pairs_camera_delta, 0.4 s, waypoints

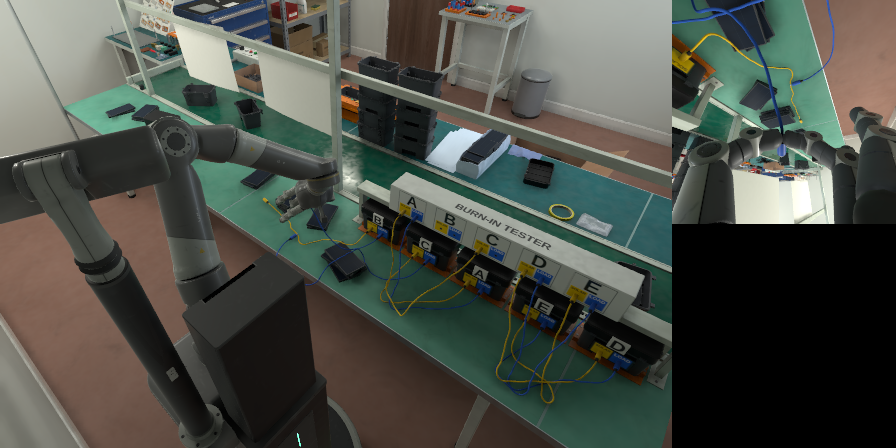R -88 -63 1364, -18 26 95, -95 20 -24, 0, tips 0 -14 159, 30 95 177, 0 8 161, -30 94 177. Base. Camera 1868, -3 -74 -68

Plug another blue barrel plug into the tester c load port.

position x=+96 y=+9 z=-102 rotation rx=+5.0 ry=+16.9 rz=+17.0 thumb thumb_x=+0 thumb_y=+13 thumb_z=-8 index index_x=+0 index_y=+0 index_z=+0 middle middle_x=+0 middle_y=-20 middle_z=-13 ring ring_x=+0 ring_y=+0 ring_z=+0 | base forward=+0 left=+0 turn_left=+0.0
